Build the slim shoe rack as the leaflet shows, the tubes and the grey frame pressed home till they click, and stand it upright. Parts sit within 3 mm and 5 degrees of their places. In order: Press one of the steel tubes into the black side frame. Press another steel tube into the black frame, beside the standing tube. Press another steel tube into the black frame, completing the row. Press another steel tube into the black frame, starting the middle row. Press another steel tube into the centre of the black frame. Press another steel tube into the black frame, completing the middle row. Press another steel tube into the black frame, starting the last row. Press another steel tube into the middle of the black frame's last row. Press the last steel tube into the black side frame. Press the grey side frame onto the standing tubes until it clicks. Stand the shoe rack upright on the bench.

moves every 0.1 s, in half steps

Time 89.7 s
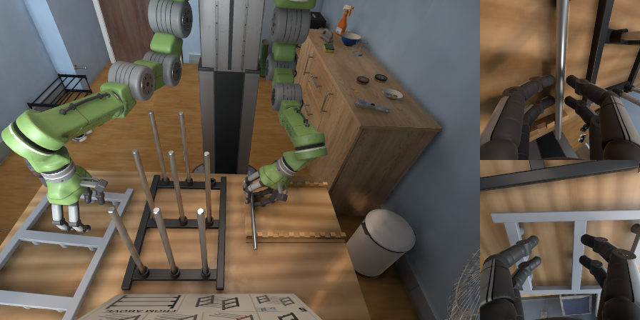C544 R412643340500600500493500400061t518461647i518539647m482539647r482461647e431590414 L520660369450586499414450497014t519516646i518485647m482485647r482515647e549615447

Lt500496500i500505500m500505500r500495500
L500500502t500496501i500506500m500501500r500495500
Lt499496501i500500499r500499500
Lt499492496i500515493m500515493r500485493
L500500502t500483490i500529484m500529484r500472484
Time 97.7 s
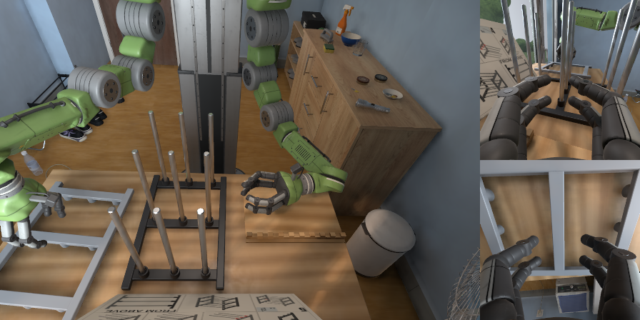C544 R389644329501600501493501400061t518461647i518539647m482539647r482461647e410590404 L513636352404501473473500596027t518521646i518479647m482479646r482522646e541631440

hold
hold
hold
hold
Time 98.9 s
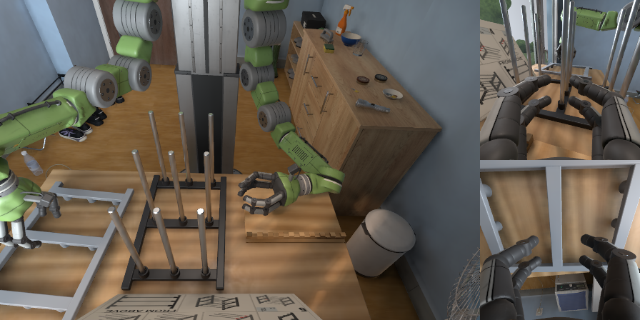C544 R389643329500600500493500400061t518461647i518539647m482539647r482461647e408591403 L513636352404500473473500596027t518521646i518479647m482479646r482522646e539631439

R530554511
R528562509t500505500i500495500m500495500r500505500
R518558507t500505500i500495500m500495500r500505500
R508542504t500505500i500495500m500495500r500505500
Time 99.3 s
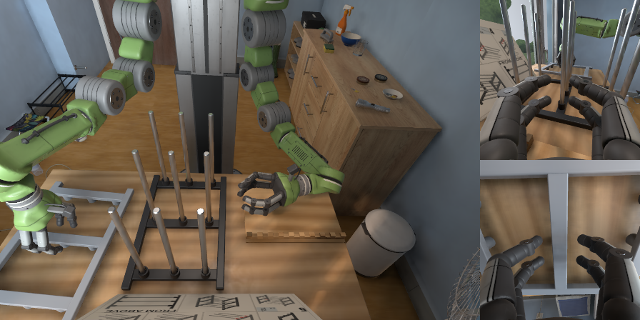C544 R395656330500600500493500400049t518468647i518533647m482533647r482467647e411598406 L513636352404500473473500596027t518521646i518479647m482479646r482522646e539631439

R502522504t500505500i500495500m500495500r500505500
R500508502t500505500i500495500m500495500r500505500
Rt500506500i500495500m500495500r500505500
R500498502t500506500i500495500m500495500r500505500
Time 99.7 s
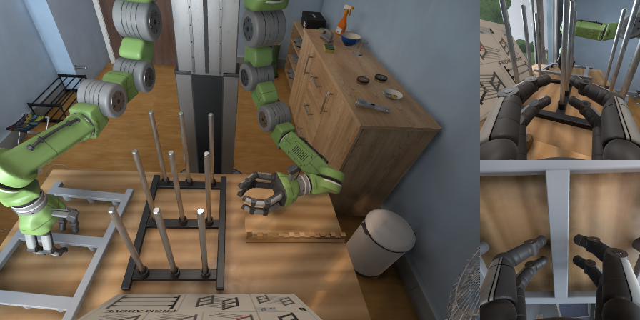C544 R395659330500600500493500400037t518474647i518528647m482528647r482472647e411600406 L512636352404500473473500596027t518521646i518479647m482479646r482522646e539631439

Rt500506500i500495500m500495500r500505500
Rt500506500i500495500m500495500r500505500
Rt500506500i500495500m500495500r500505500
Rt500501500i500495500m500495500r500505500
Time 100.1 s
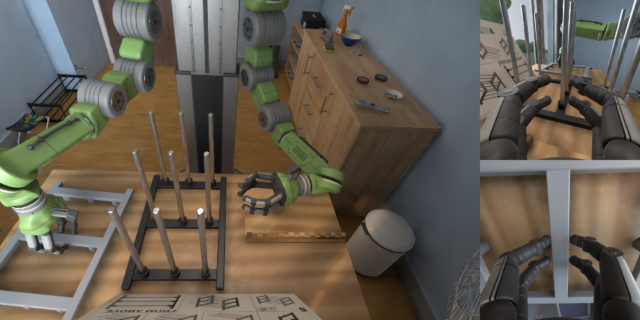C544 R395659330500600500493500400025t518481647i518522647m482522647r482478647e411600406 L513636352404500473473500596027t518521646i518479647m482479646r482522646e539631439

Ri500495500m500495500r500505500
Ri500499500m500499500r500505500
Rt500503499i500498499m500498499r500502499
Rt500516494i500480492m500480492r500520492
Rt500527487i500463480m500463480r500536480
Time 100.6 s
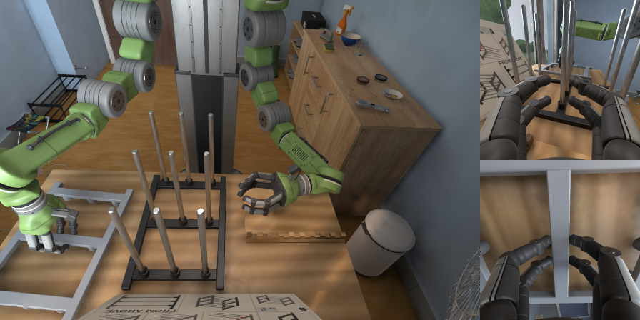C544 R395659330500600500493500400022t518482647i518520647m482520647r482482647e411600406 L513636352404500473473500596027t518521646i518479647m482479646r482522646e539631439

Rt500534480i500453469m500453469r500545469
Rt500533481r500544470
Ri500455470m500455470
R500494502r500543471
hold
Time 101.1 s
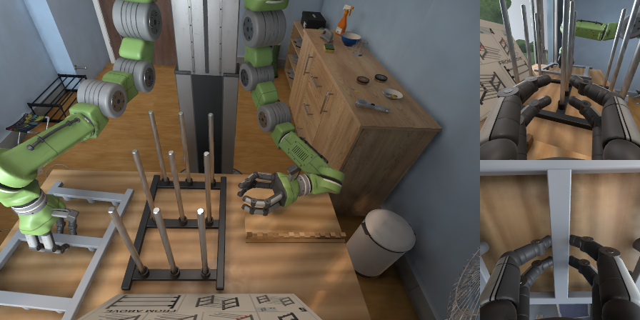C544 R395659330500600500493500400019t518484646i518518646m482518646r482483646e411600406 L512636352404500473473500596027t518521646i518479647m482479646r482522646e539631439

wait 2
R502496502
R502490502e500494496 L500492502e500492496
R500478502e500484496 L500480502e500482496
R500466502e498470496 L500468502e500470496
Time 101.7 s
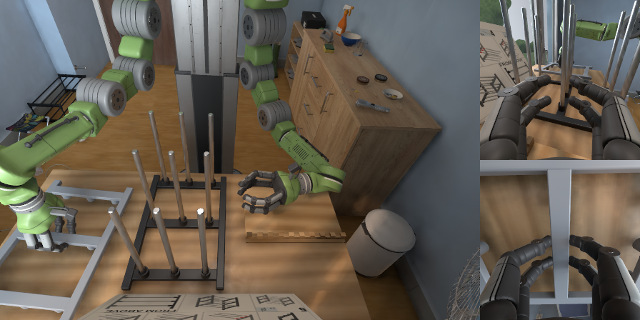C544 R395656330500600500493500400019t518484646i518518646m482518646r482483646e411599406 L512633352404500473473500596027t518521646i518479647m482479646r482522646e539629439

R500456504e500460496 L500458504e500462498
R500444504e500450496 L500448504e500456498
R500444504e500450496 L500448504e500454496
R500448502e500450496 L500450502e502454496
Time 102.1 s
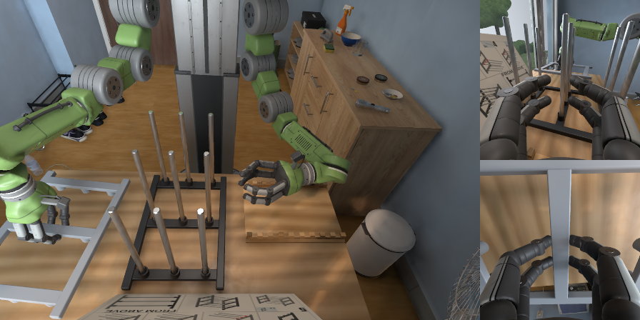C544 R395646330500600500493500400019t518484646i518518646m482518646r482483646e411590406 L512623352404500473473500596027t518521646i518479647m482479646r482522646e539621439

R502454502e500454496 L500454502e502454496
R500454502e500454496 L502456502e502454496
R500454504e500454498 L502456502e502454496
R500454504e500454498 L500454502e502456496
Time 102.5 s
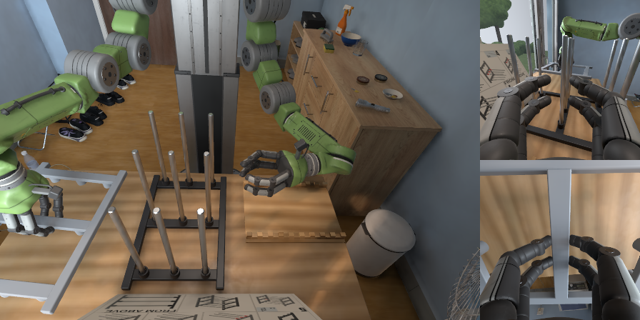C544 R395637330500600500493500400019t518484646i518518646m482518646r482483646e411580406 L513614352404500473473500596027t518521646i518479647m482479646r482522646e539611439

R502452504e500454496 L500454504e500456496
R500454502e500456496 L500456504e500456498
R500454502e498456496 L500458502e502456496
R500454502e498456496 L500456502e502456496
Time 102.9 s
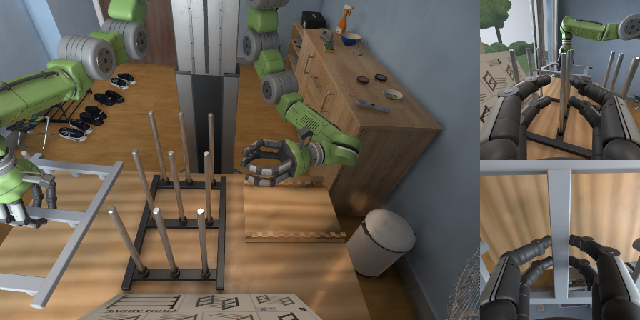C544 R395628330500600500493500400019t518484646i518518646m482518646r482483646e411571406 L512605352404500473473500596027t518521646i518479647m482479646r482522646e539602439

R502454502e500456496 L500456502e502456496
R502456504e500456496 L500456504e502458496
R500456504e500456498 L500458504e502458496
R500460504e498458496 L502462504e502458496
